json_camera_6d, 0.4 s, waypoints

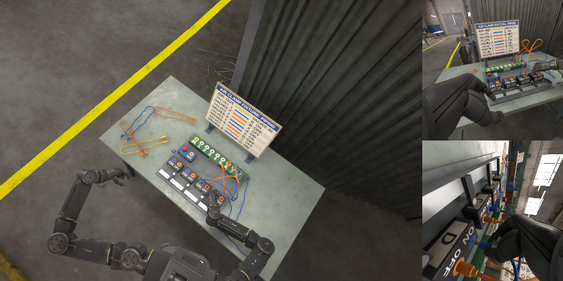R 28 312 1591, 50 -18 85, -66 -71 24, 2, tips 11 28 105, 14 49 105, 5 38 52, -9 36 46, -18 35 42. L -434 208 1372, 39 65 65, -55 73 -40, 14, tips 12 -21 104, 13 -58 105, 5 -36 62, -9 -34 55, -18 -33 50. Base. Camera 1652, 10 -42 -90
{"right": {"position": [0.028, 0.312, 1.591], "rotation": [-0.562, 0.677, 0.475, -0.659, -0.714, 0.237], "gripper": 0.002, "thumb": [0.011, 0.028, 0.105], "index": [0.014, 0.049, 0.105], "middle": [0.005, 0.038, 0.052], "ring": [-0.009, 0.036, 0.046], "little": [-0.018, 0.035, 0.042]}, "left": {"position": [-0.434, 0.208, 1.372], "rotation": [0.736, 0.202, -0.646, -0.550, 0.734, -0.398], "gripper": 0.014, "thumb": [0.012, -0.021, 0.104], "index": [0.013, -0.058, 0.105], "middle": [0.005, -0.036, 0.062], "ring": [-0.009, -0.034, 0.055], "little": [-0.018, -0.033, 0.050]}, "base": [0.000, 0.000, 0.000]}

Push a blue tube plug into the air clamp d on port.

{"right": {"position": [0.028, 0.312, 1.591], "rotation": [-0.562, 0.677, 0.475, -0.659, -0.714, 0.238], "gripper": 0.000, "thumb": [0.014, 0.048, 0.097], "index": [0.017, 0.031, 0.097], "middle": [0.005, 0.038, 0.052], "ring": [-0.009, 0.037, 0.046], "little": [-0.018, 0.035, 0.042]}, "left": {"position": [-0.434, 0.208, 1.372], "rotation": [0.736, 0.202, -0.646, -0.550, 0.734, -0.398], "gripper": 0.014, "thumb": [0.012, -0.021, 0.104], "index": [0.013, -0.057, 0.105], "middle": [0.005, -0.036, 0.061], "ring": [-0.009, -0.034, 0.054], "little": [-0.018, -0.033, 0.050]}, "base": [0.000, 0.000, 0.000]}
